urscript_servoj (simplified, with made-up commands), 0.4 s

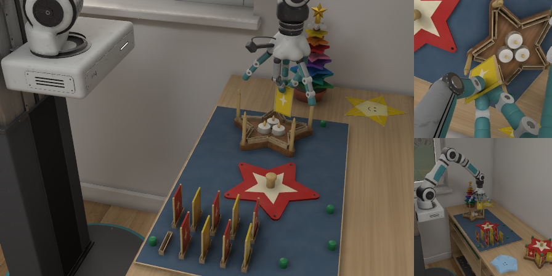R joints -17 34 98 0 48 -47, 595 161 969, -1 0 -100, 45 89 0, 3, tips 0 -10 146, 102 -33 138, 7 7 147, -6 7 147, -101 -33 138. Torso joints 725. Base. Camera 691 -1012 1561, -21 81 -54, 97 25 0
servoj([-0.2894, 0.5974, 1.7030, 0.0051, 0.8437, -0.8132])
rq_move(250)
set_thumb([0.000, -0.010, 0.146])
set_index([0.102, -0.033, 0.138])
set_middle([0.007, 0.007, 0.147])
set_ring([-0.006, 0.007, 0.147])
set_little([-0.101, -0.033, 0.138])
set_torso([0.725])
set_base([0.000, 0.000, 0.0000])

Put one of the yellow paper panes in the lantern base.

servoj([-0.2965, 0.6895, 1.7067, -0.0080, 0.7506, -0.7969])
rq_move(255)
set_thumb([0.000, -0.007, 0.145])
set_middle([0.003, 0.004, 0.145])
set_ring([-0.003, 0.004, 0.145])
set_little([-0.102, -0.033, 0.137])
